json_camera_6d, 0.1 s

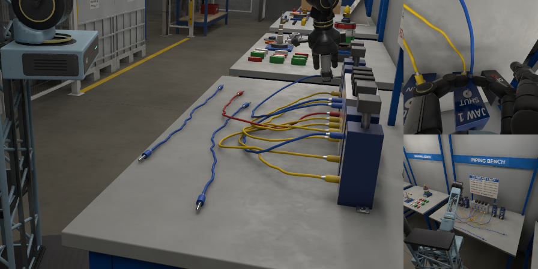R 411 -190 1674, 18 82 54, 17 -57 81, 6, tips 0 -17 158, 30 94 176, 0 13 160, -30 95 176. Base. Camera 1293, 4 -94 -33
{"arm": {"position": [0.411, -0.190, 1.674], "rotation": [-0.969, 0.058, 0.240, 0.165, -0.570, 0.805], "gripper": 0.006, "thumb": [0.000, -0.017, 0.158], "index": [0.030, 0.094, 0.176], "middle": [0.000, 0.013, 0.160], "ring": [-0.030, 0.095, 0.176]}, "base": [0.000, 0.000, 0.000]}

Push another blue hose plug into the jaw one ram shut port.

{"arm": {"position": [0.417, -0.191, 1.673], "rotation": [-0.969, 0.059, 0.240, 0.165, -0.570, 0.805], "gripper": 0.000, "thumb": [0.000, -0.003, 0.149], "index": [0.030, 0.095, 0.176], "middle": [0.000, -0.007, 0.148], "ring": [-0.030, 0.095, 0.176]}, "base": [0.000, 0.000, 0.000]}
